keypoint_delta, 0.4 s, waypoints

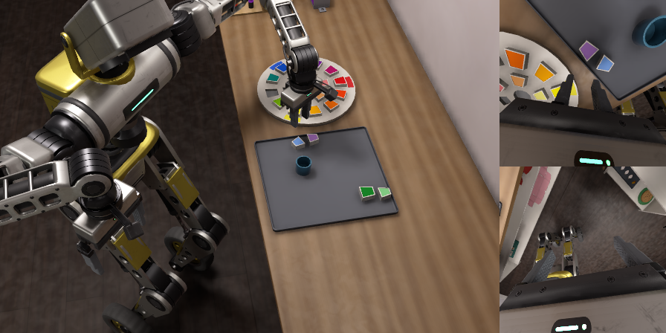R -262 880 531, 0 100 0, -52 0 -85, 110. L 109 1109 1056, 0 100 1, -72 0 -69, 34. Base. Camera 1172, -2 78 63, 100 3 0

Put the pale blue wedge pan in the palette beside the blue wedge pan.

R500500500 L494502452493501505506501488 B500500500
